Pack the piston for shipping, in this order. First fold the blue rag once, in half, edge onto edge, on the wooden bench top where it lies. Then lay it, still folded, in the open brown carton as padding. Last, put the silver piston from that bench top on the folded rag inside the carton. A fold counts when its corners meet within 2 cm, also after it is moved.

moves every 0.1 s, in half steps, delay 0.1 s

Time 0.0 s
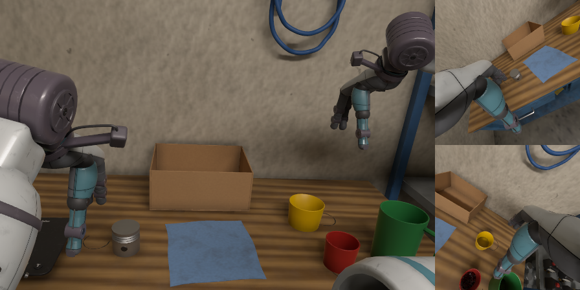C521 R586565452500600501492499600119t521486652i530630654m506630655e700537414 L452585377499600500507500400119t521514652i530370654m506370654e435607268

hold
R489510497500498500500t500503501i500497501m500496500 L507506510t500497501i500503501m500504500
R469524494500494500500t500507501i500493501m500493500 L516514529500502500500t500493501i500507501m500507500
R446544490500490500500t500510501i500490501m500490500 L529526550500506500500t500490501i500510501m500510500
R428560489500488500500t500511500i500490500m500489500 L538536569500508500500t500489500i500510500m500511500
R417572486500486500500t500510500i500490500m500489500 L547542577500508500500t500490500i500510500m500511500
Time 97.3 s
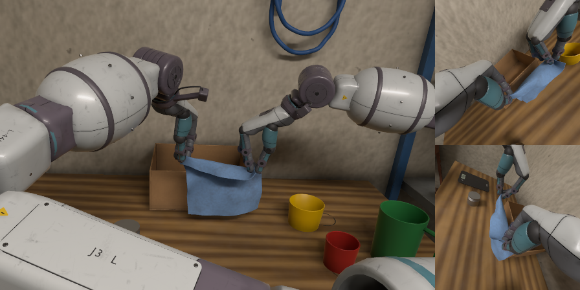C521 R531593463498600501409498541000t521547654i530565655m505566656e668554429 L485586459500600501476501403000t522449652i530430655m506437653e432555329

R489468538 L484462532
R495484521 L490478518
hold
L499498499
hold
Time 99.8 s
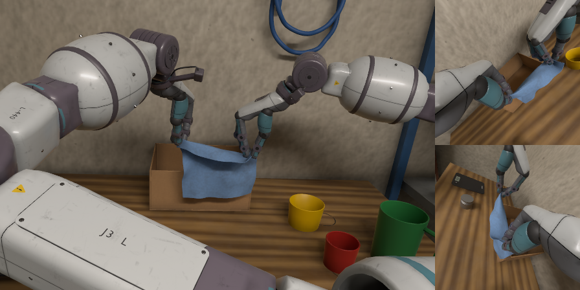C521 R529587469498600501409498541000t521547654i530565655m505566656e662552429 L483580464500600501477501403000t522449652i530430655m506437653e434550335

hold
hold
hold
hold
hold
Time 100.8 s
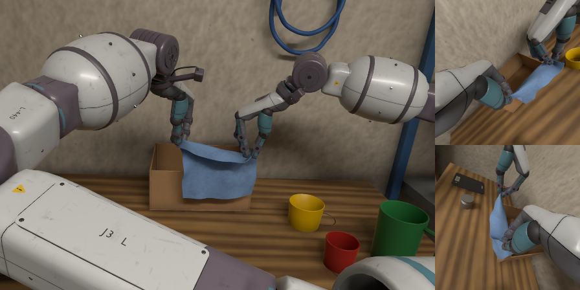C521 R529587469498600501409498541000t521547654i530565655m505566656e662552429 L483580464500600501477501403000t522449652i530430655m506437653e434550335

hold
hold
R503506497 L497504497
R504522490 L499522487
R505540482 L501542475
R505554473e516512502 L501560463
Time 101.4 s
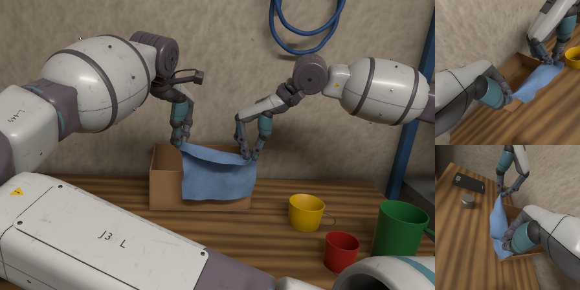C521 R529589468498600501409498541000t521546654i530565655m505566656e663552429 L483582463500600501477501403000t522449652i530430655m506437653e434551334

R506560466 L502566459
R508560459 L504566449
R508558451 L504560441
R510550444 L504554435
R510548441 L504552429
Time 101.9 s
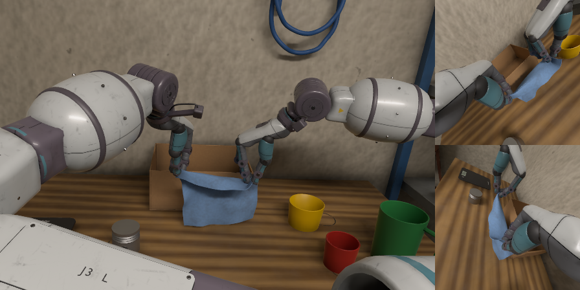C521 R530602459498600501409498541000t521546654i530565655m505566656e667556430 L483597452500600501477501403000t522449652i530430655m506437653e430561324

R510546438 L504552429
R510548438e516506499 L504554432
R510550441 L504556438
R510550444 L504558441
R510552446 L505562442
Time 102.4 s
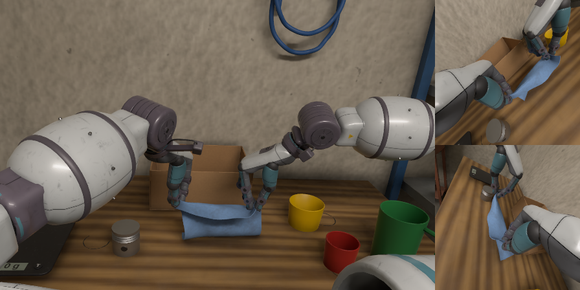C521 R532613444498600501409498541000t521546654i530565655m505566656e671558429 L484610436500600501477501403000t522449652i530430655m506437653e427573310

R510552449 L504562444
R508552451 L502560448
R508550451 L504558452
R508544456 L504552458
R509542463e504512502 L502548462
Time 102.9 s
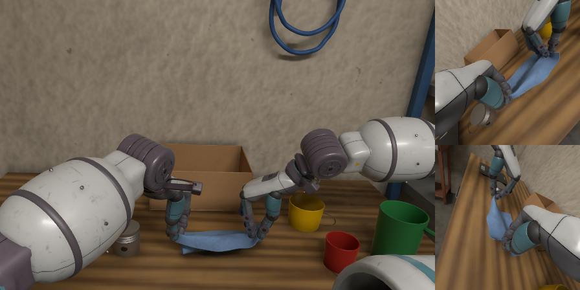C521 R533625432498600501409498541000t521547654i530565655m505566656e673563430 L485624423500600501477501403000t522449652i530430655m506437653e427586297

R508540468 L502544465e506530461
R506540466 L501544466e506522461
R508536468 L502542468e508522462
R509534469 L502540470e508524468
R509520480t501513495i500493497m501496496 L500524477t501494497i500507497m500497500
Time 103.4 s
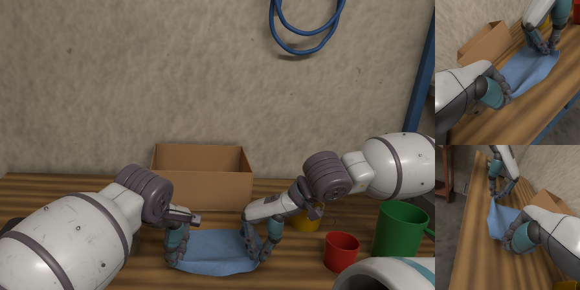C521 R534634424498600501409498541000t521547654i530565656m505566656e672567431 L485635415500600501476501403000t522449652i530430655m506437653e428594287

R513512488t501509497i500496498m501496497 L499512482t500499500i500504499m500496501
R514502495t500502499i500503499m501501498 L497502486t500507501i500498500m500491502
R513502496t500503499i500501499m500499498 L497500489t500506501i499500500m500495502
R511502495t500500499i500504499m500502498 L499502490t499508501i499497500m500494501
R509498495t500501499i500502499m500501499 L500498492t500502500i500499500m500499500
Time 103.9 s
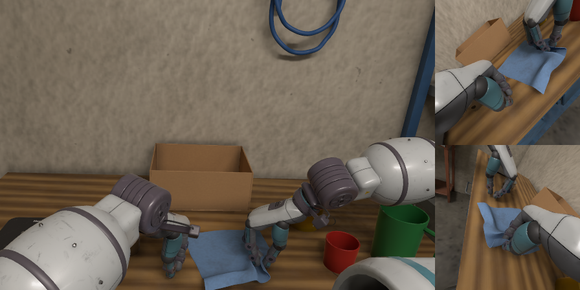C521 R536636422498600501409498542000t521547654i530568655m506568654e674569430 L485637411500600501476501403005t522454653i530429655m506429655e430597283

R504478496t500497499i500505499m500505500 L500488494t500504500i500496500m500496500
R501456499t500493500i500507500m500507500 L500472497t500506500i500494500m500494500
R497444506500504500500t500490501i500509501m500509501 L501464501t500509500i500491500m500490500
R494450511499508499500t500489501i500510501m500510501 L503462506t500511500i500489500m500489500
R491466517499518499500t500489500i500510500m500511500 L503464511t500511500i500489500m500489500
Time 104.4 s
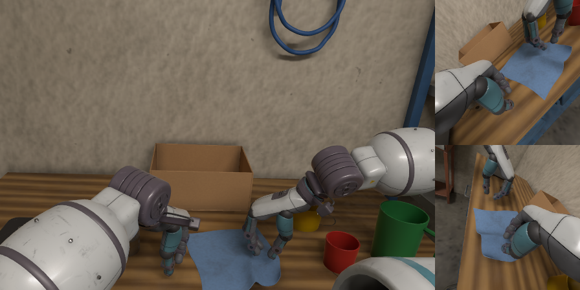C521 R537628422498600501410498543017t521540653i530577654m506577654e676565430 L485631411500600501476501403023t521463653i530421655m506420655e430598282

R490482521500528500500t500488500i500511500m500511500 L504468518t500511500i500489500m500489500
R488496525500538500500t500488500i500511500m500511500e472482502 L505476531t500510500i500490500m500490500
R487500532500540500500t500490500i500509500m500509500 L508486540500498500500
R484500535501540499500i500506500 L509494550
R485502534503540500500 L512500553
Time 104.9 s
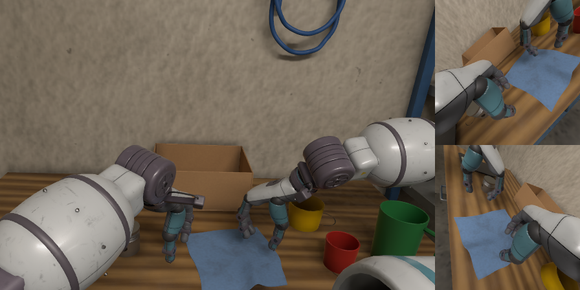C521 R534624428499600500425499566050t521523653i530593655m506593654e670560430 L486625417500600501477501403052t521478653i530406655m506405655e428591290

R484500532503542500500 L512502555
R485502534503540500500 L512502553
R484502532501538499500 L509500550500498500500
R485502531501536499500 L509500544
R488500522501530499500 L506500538
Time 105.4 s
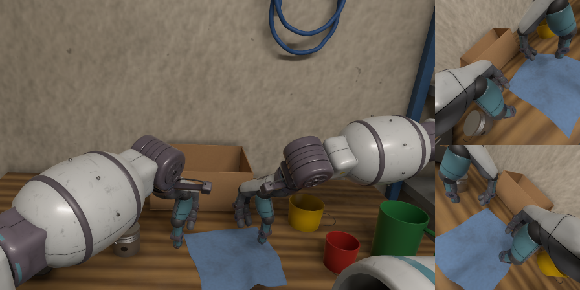C521 R530625436499600501451499587053t521521653i530595655m506595654e659558431 L489625431500600500478500402053t521478653i530405655m506405655e427581304

R493500515501522499500 L505502531
R497500508500512500500 L504500518
hold
R500500500
hold
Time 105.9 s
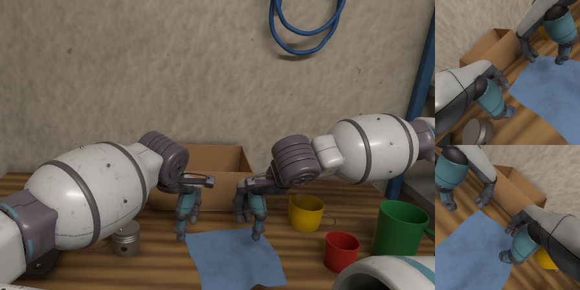C521 R529625440499600501464499593053t521521653i530595655m506595654e653558431 L490626436500600500478500402053t521478653i530405655m506405655e427575310

hold
R514512495500494500500t500501500i500499500m500499500 L514510489501494499500t500499500i500501500m500501500
R530524488500486500500 L533520477500490500500
R546534484500482500500 L547530466500488500500
R547534483501482501500 L550530463500486500500
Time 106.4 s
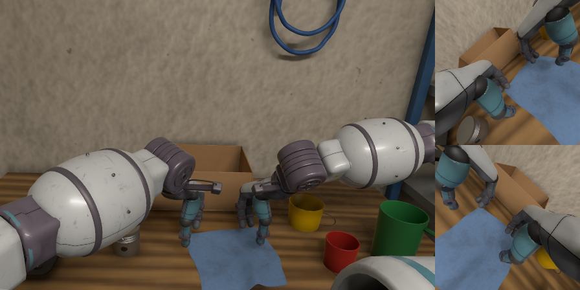C521 R533628438500600501458499591052t521522653i530594655m506594654e657559431 L494628433500600501482501402052t521478653i530406655m506406655e427576309

R538534485500484500500 L542534465500486500500
R526530489500488500500 L535532472500490500500
R513526496 L520530483500494500500
R507524499 L511526492
R501524499e499508501 L503526497
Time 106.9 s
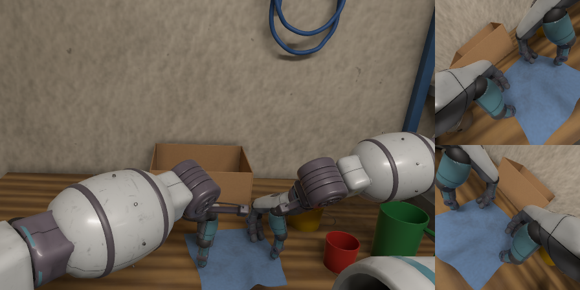C521 R540635435499600502449498586051t521522653i530594655m506594654e667564431 L503635426500600501491501400051t521478653i530406655m506406655e427577309

R501522499e501506501 L501524499
R500514500 L499516499
R500510500
R499510501500498500500 L499508501t500501500
Rt501499500
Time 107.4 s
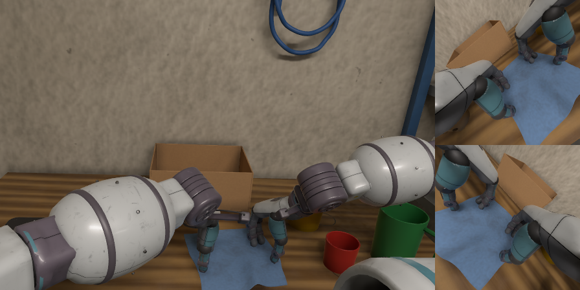C521 R540638435499600502449498586050t521523653i530594655m506594654e667565431 L503639426500600501491501400050t521477653i530406655m506406654e427578309

Rt501498500 Lt501501500
Lt501501500
hold
R500506500 L499504501t501502500
R500504500t501502500i500497500m500498500 Lt501500500i500501500
Rt501503500i500498500m500499500 Lt500496500i500503500m500501500
Rt501507500i500496500m500498500 Lt500492499i500505499m500502500
Rt501510499i500495499m500497499 Lt500490499i500506499m500503500
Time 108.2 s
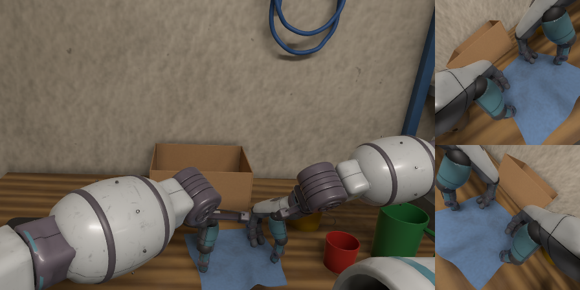C521 R540638435499600501449499586049t521523653i530592655m506593654e667565431 L503639426500600502491502400050t522478653i530407655m506407654e427578309

Ri500495499 Lt500491499i500506499m500503500
Rt501507499i500495499m500496499 Lm500503500
Rm500497500 Lt500496500i500504500m500503500
Rt500504500i500497500m500497500 Lt500496500i500504500m500504500
Rt500503500i500497500m500498500 Lm500504500
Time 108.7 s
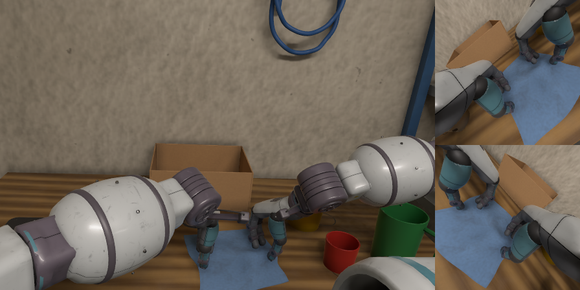C521 R540638435499600502449498586033t522533652i530586653m506588653e667565431 L503639426500600502491502400033t522467652i530415654m506411654e427578309

Rt500503500i500497500m500498500 Lt500496500i500503500m500504500
Rt500503500i500497500m500497500 L500502500t500496499i500503500m500504500
Rt500503500i500497500 Lt500495499i500504500
Rt500503500i500497500m500497500 Lt500496499m500503500
Rt500503499m500497500 Lt500497500i500503500m500503500
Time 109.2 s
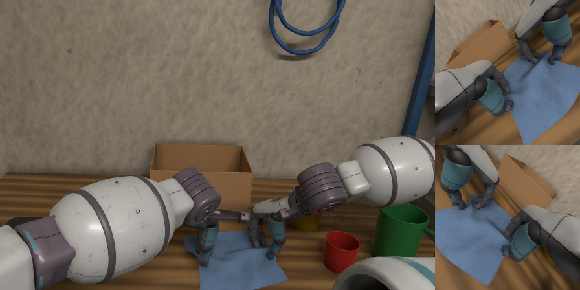C521 R540638435499600502449498586025t522537652i530582654m506584653e667565431 L503639426500600501491501400022t522461652i530421654m506417654e427578309

Rt500503499i500497499m500497500 Lt500497500
Rt500503499 Li500502499m500502500
Rt500502500i500498500 Lt500497500i500503499m500503500
Rm500499500
Rt500502500i500498500 Li500502500
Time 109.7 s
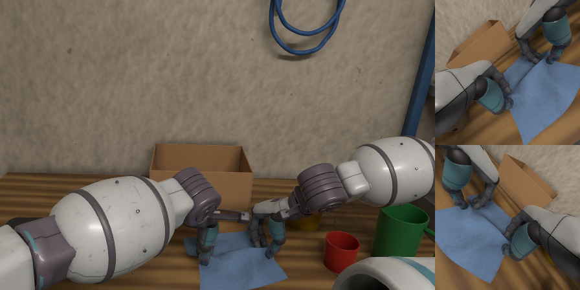C521 R540638435499600502449498586018t522541651i530578653m506581653e667565431 L503639426500600501491501400014t522457651i530424653m506420653e427578309

Rm500498500 Lt500498499i500502500m500502500
Rt500502500i500498500
Rt500502500i500498500 Lt500498500i500502500m500502500
Rt500502500m500499500
Rt500502500i500498500m500498500
Rt500502500 Lt500498500i500502500m500502500
Rt500502500i500498500m500498500
Rt500502500i500498500m500498500 Lt500498499m500502500
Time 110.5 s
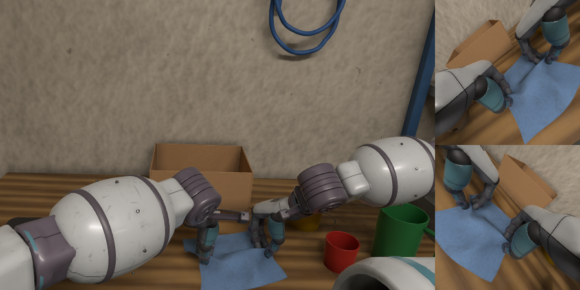C521 R540638435499600502449498586011t522544651i530575653m506577653e667565431 L503639426500600501491501400007t523453651i530429653m506424653e427578309

Rt500502500i500497500 Lt500497499i500502500m500502500
R500500503t500503499m500498500 L500500500m500502500
Ri500497499 L500498500
R501498501t500503499m500498500 Lm500502500
R501496499 L499496501
R500494500 L500494500t499498500i500502500
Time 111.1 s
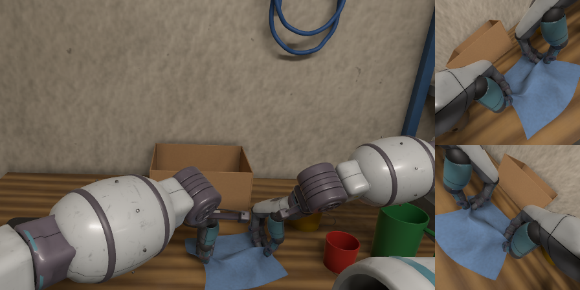C521 R540638435499600502449498586006t523547651i530572653m506574653e667565431 L503639426500600501491501400003t523452651i530430653m506427653e427578309

R500492500i500499500 L500492500
R500488500 L500488500t500498500i500502499m500501500
R500480500 L500482500t500497500i500503499
R500476500i500499500 L500476500m500501500
R500476500t500501500m500499500 L500476500m500501500
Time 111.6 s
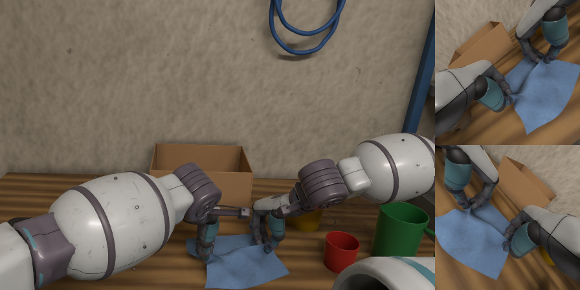C521 R540635435499600502449498586004t523548650i530571653m506574653e668564431 L503636426500600501491501400001t522451651i530431653m506428653e427578309

R499484499 L500482500t500497499i500504499m500502500
L500492500
R499498501i500499500 Lt500496499
Rt499501500 Li500505499
hold
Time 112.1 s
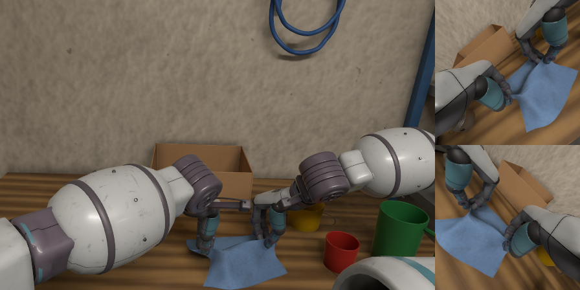C521 R540632435499600502449498586002t523549650i530571653m506573653e668562431 L503633426500600501491501400000t522450652i530431654m506430654e427577309

Ri500499500m500499500 Lm500502500
R500498500t500503499i500497499 L499498499t500493498i499506498m500503499
R500490500t501506499i499495499m500498500 L496490498t501490497i499508497m500504499
R501480499m500498499 L493480498
R501474499m500498499 L492474497m500503499
